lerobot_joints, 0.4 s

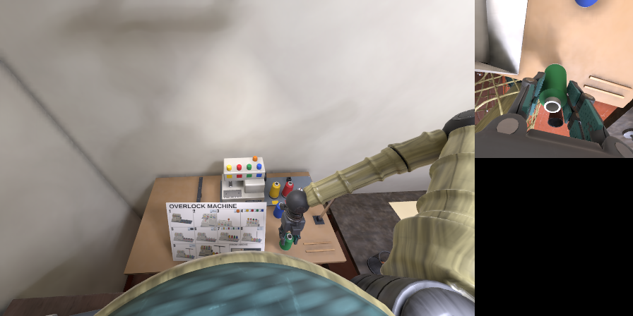R joints 105 61 27 136 69 52 -96, 362 -303 116, -20 4 -98, -17 -98 0, 42. Torso joints 832. Base. Head -13 46. Camera 129 -18 922, 68 -16 -72, -22 -97 0
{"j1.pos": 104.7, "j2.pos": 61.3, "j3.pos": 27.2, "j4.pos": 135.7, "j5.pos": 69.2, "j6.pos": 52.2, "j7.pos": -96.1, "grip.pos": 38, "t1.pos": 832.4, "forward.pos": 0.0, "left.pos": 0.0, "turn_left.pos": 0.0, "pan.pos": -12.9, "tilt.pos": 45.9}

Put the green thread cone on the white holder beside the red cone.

{"j1.pos": 118.0, "j2.pos": 66.8, "j3.pos": 24.8, "j4.pos": 133.0, "j5.pos": 82.7, "j6.pos": 58.1, "j7.pos": -110.9, "grip.pos": 29, "t1.pos": 831.0, "forward.pos": 0.0, "left.pos": 0.0, "turn_left.pos": 0.0, "pan.pos": -12.9, "tilt.pos": 45.9}
